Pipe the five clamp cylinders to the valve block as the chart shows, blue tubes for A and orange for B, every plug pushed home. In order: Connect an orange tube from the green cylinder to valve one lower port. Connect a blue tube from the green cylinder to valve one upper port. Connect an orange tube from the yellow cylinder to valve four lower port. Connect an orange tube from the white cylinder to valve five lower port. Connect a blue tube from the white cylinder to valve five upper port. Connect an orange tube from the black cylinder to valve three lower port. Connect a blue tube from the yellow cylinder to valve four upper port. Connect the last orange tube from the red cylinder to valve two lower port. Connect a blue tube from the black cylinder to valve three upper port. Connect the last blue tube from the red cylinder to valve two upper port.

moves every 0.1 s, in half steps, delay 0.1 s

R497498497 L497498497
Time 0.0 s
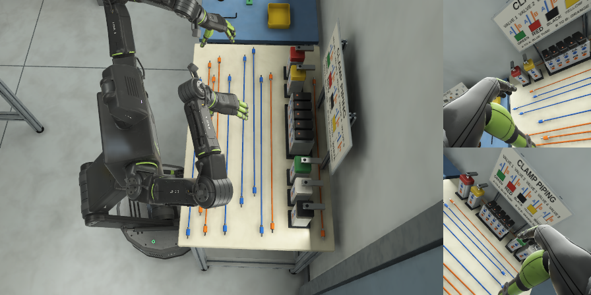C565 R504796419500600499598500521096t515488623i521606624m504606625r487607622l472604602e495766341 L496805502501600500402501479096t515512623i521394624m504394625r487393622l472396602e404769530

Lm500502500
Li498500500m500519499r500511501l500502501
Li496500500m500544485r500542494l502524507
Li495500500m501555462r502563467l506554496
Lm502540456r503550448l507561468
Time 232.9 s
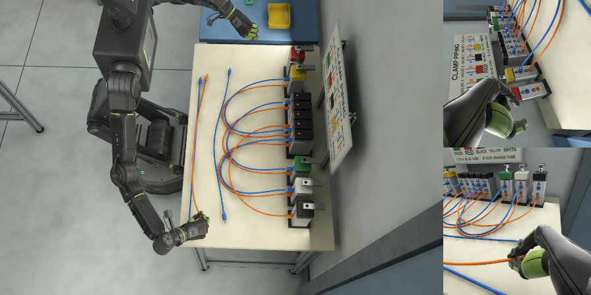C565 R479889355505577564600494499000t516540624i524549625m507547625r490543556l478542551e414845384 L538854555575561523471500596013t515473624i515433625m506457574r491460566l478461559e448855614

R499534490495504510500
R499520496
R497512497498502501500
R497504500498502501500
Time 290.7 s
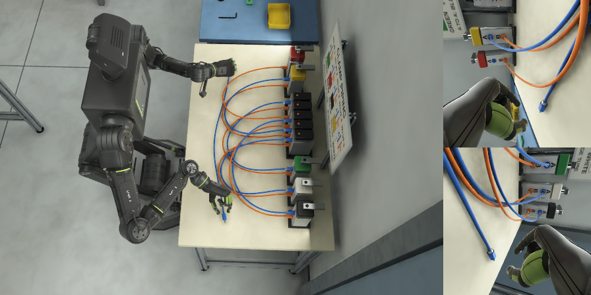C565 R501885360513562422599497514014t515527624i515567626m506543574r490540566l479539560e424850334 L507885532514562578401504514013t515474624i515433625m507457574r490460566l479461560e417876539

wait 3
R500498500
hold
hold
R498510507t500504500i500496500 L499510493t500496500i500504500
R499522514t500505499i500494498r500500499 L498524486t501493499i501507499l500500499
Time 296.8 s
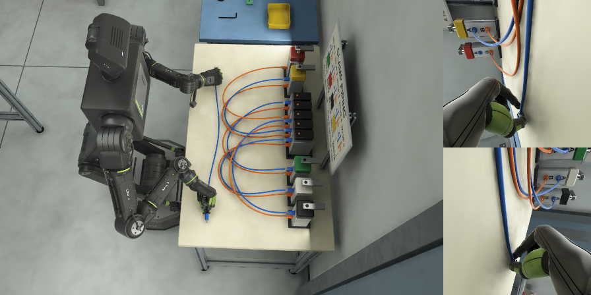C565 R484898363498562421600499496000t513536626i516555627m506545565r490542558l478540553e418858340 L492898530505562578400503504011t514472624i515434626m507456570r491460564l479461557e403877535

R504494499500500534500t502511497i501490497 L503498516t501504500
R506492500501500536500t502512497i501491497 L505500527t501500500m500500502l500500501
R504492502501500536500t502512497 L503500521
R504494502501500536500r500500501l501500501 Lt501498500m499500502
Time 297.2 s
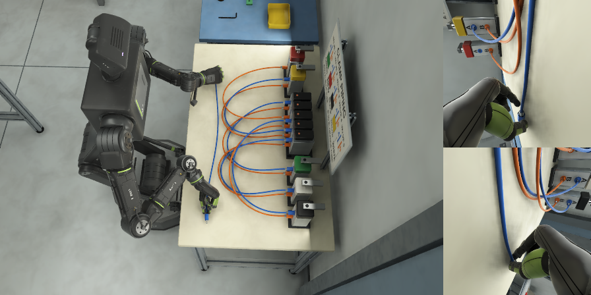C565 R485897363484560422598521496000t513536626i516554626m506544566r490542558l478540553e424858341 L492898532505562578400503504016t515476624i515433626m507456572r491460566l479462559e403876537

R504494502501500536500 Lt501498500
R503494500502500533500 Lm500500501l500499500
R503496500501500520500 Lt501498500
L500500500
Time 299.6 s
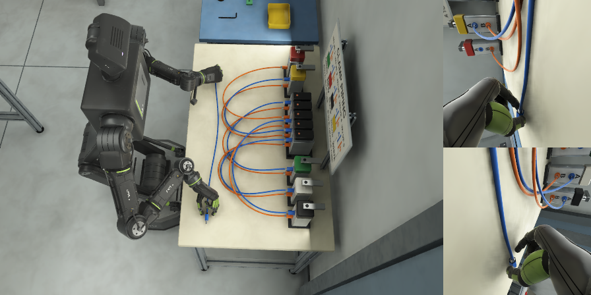C565 R485897360493562422600506496015t515527625i515570625m506543574r490540566l479539559e418856338 L492898533506561579400505504003t514467624i516443626m507456566r490460559l479460553e402876538

R496504493501500486500i500496500
R499502496499500493500i500495500e499492493
Rt501505500
Rt501505500i500495500
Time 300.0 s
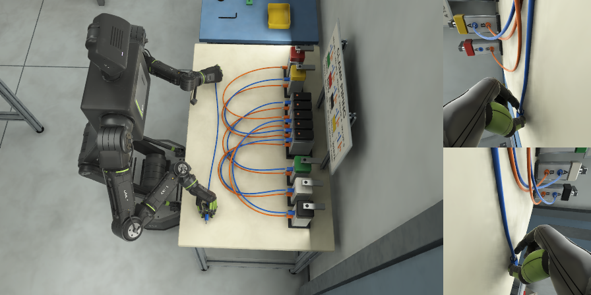C565 R484898359499562422600497496008t514531625i515566625m506543574r490540566l479539560e416855337 L492898533506561579400505504003t514467624i516443626m507456566r490458558l479460553e402876538

R500500500t501506500i500495500
Rt501506500i500495500
Rt501502499i500499499
Rt502507498i501494498m500500499l500500499
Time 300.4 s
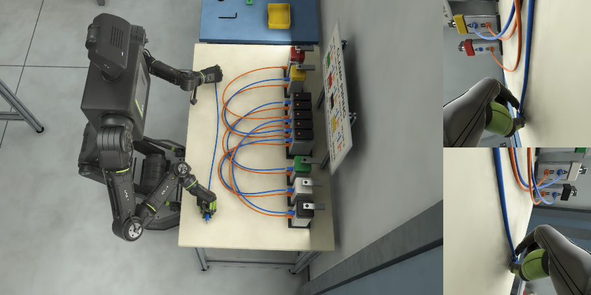C565 R484898359499562421600496496002t514536625i515562626m506543574r490540566l479539560e416855337 L492898533506561579400505504003t514468624i516443626m507456566r490458558l479460553e402876538

Rt502511496i502490497m500500497r500500497l501500497
Rt502508497i501493498
Ri501493498m500500497r500500497 L500498500t501492498i501508498
R500488503t502511497i501489497m500500497r500500497l500500498 L500490500500500503500t502488497i502511496m500499499l500499500
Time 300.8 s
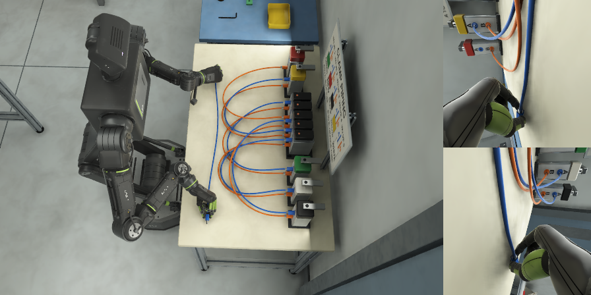C565 R484898359499562421600496496001t514536624i516561625m506544572r490540563l479539557e416855337 L492898533506561579400505504003t514468624i516443626m507456566r490458558l479460553e402876538

R500474503500500503500t502512496m500500497l500500498 L500474500500500506500m500499498r500499499l500499499
R501450502500500506500m500500497r500500497l501501498 L501450502500500506500t502487497i502512496r500499498e524502506
R505428503500498506500i502489496m500500497r500500497l501501498 L501430502500502506500m500500498l500499499e532502507
R510420512500492503500 L508422506501508504500e533498514
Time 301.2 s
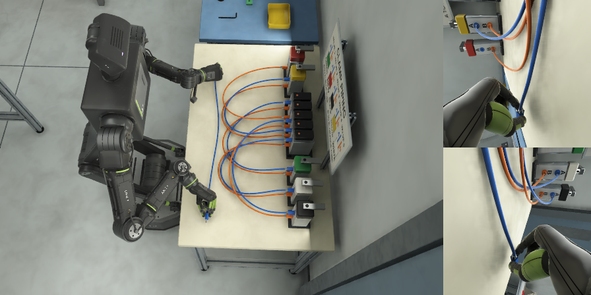C565 R484891359497562422600499496001t514537624i515561626m507544568r490540560l479540554e419853335 L492891533504562578400501504003t514467624i516443626m507455564r490457557l479459552e406876539

R517424523500486500500m500500497r500501497l500500498 L515426514501514502500e531490526
R525438539497476500500 L524440525501522502500l500500499
R533452551497468500500m500500497l500501498 L533454532501530502500
R538460557499464498500 L537460534500536500500t501487496i502513495
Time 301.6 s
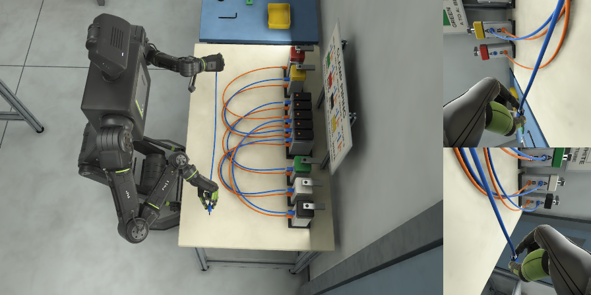C565 R489876365508561421599500510001t515537624i516560625m507544565r490541557l479540552e425852336 L497876537514561578402499518003t514467625i516443626m507455563r490457556l478458551e411872548

R539462558500464500500m500501498r499501499l500501499 L537464534500536500500t502484495i503516494
R539464561500464500500t501513496i502488496 L538464528500536500500t502482493i503518492
R542464567500464500500t501515495i502485495r500502499 L541464523499536498500t503479492i504520491
R546464572499464498500t502518494i503483494 L544466518499538498500t503477491i504523490
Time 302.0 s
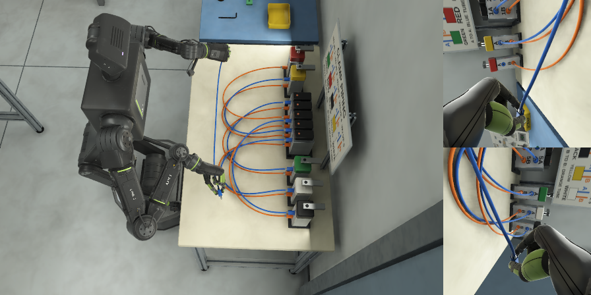C565 R498869377526561425594500533001t515537624i516560625m507545563r490542556l478541551e430852338 L505869543531561573409499541002t514467624i516443626m507455563r490457556l478458551e411863559

R548466575499464498500t502520492i503480492r500501500 L546468513500538500500t504475490i505525489
R549468576502462499500t503522491i504478491e551496525 L547468512500536500500
R552470576502464499500t503524490i504476489e552492524 L548470509499536498500i504525488
R552476576502466499500 L549476505499534498500r499500499
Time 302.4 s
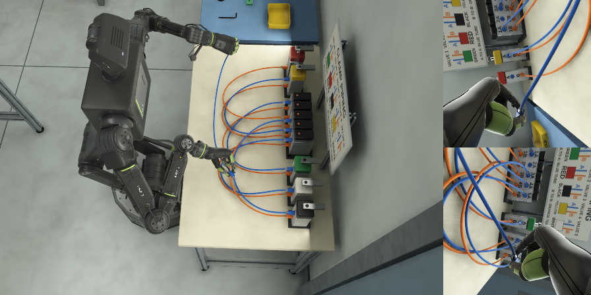C565 R509862394546560435582500558000t514537624i516560625m507545563r490543556l478541551e441853344 L516862545550561561423499564002t514466624i516444626m507455563r490457556l478458551e413850572

R554482578500466500500 L550482500499534498500
R555486579500466500500t505523490 L551486495499534498500
R556490581502468499500 L553490494500532500500
R556492581502468499500t509522490i498477489 L554492493502530499500
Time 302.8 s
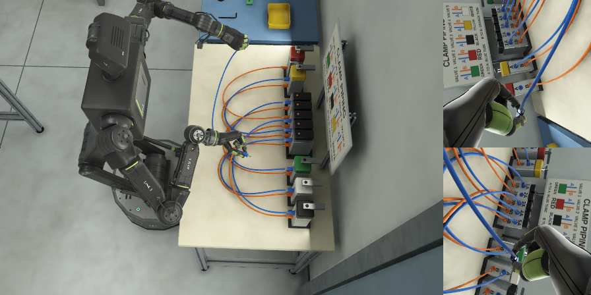C565 R524858414562560450562501578000t510539623i522559625m507545563r490543556l478541551e455852354 L529858545566560544445499583002t514466624i516444626m507455563r490457556l478458551e421833580

R555492579502468499500 L553494491500532497500
R552496582502468499500t511522491i499476489 L548496491499532498500
R549500585502468499500 L543500489500530500500
R544504586502468499500t511523490i501477489 L540504482500530500500
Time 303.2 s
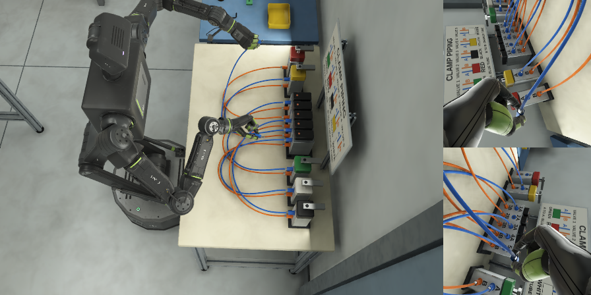C565 R535857430571560464545501589000t511538623i519559625m507545563r490543556l478541551e463851361 L540857543574560530463500593002t514466624i516444626m507455563r490457556l478458551e428828581

R540508590502468499500t507525489i504478490 L536506477500532500500t503478491i504521490
R537510589502470499500 L535506476499532498500t504476490i505523489
R537510589502470499500t501525489i501477490 L535508476499530498500t504475490i505524489
R541512581502472499500i495476488 L536512477502528499500t504478492i504521491
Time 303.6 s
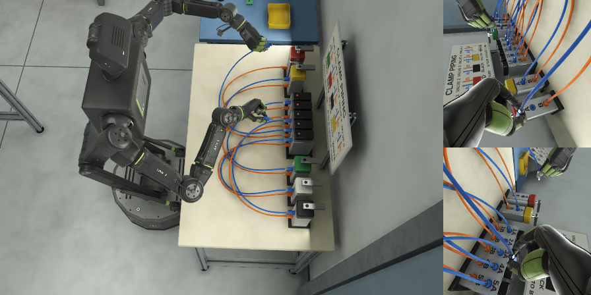C565 R546859454579559483521500598000t516538624i527558625m507545563r490543556l478541551e473847374 L550859538580559510487500599002t514466624i516444625m507455563r490457556l478458551e440836575

R543520569502476499500t507523490 L538516480502524499500t503485496i503514495r500499500
R546530545502484499500t510523490i501476489 L544524486499518498500t502489497i502511496
R548536522501490502500t508525490i504478491 L546530489500510500500
R539532506 L538526492t502488496
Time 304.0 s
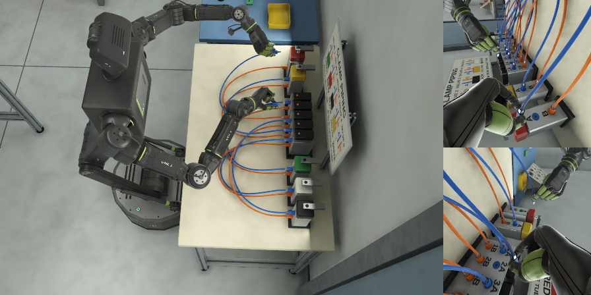C565 R555863467581559495506500600000t518537624i516559625m507545563r490543556l478541551e477844382 L558863534581559498502500600002t514467624i517443626m507455563r490457556l478458551e449841568

R526522496t501525490 L525516495t503485495i502514495
R509510495502500499500t499521492i502479492 L509506498t503487496i502512496
Rt498513495i500486495r500501499 Lt502488496
Rt498510497i499489496
